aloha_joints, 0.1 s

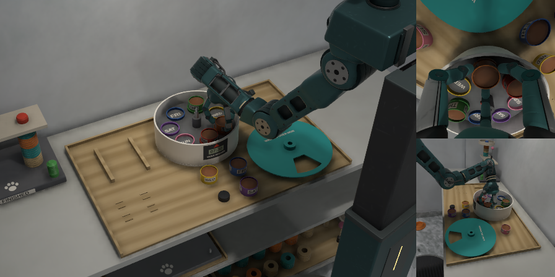R joints -7 29 78 -43 -107 -102, 522 -16 102, -7 -2 -100, -8 100 -1, 54, tips 0 -34 152, 31 18 152, -31 18 152. Torso joints 718. Base. Camera -566 960 1333, 57 -48 -67, -64 -77 0
[-0.130, 0.504, 1.355, -0.748, -1.871, -1.778, 0.36, 0.000, -0.034, 0.152, 0.031, 0.018, 0.152, -0.031, 0.018, 0.152, 0.718, 0.000, 0.000, 0.000]

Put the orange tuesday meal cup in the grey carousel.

[-0.104, 0.515, 1.416, -0.753, -1.898, -1.860, 0.41, 0.000, -0.040, 0.152, 0.035, 0.020, 0.152, -0.035, 0.020, 0.152, 0.719, 0.000, 0.000, -0.001]
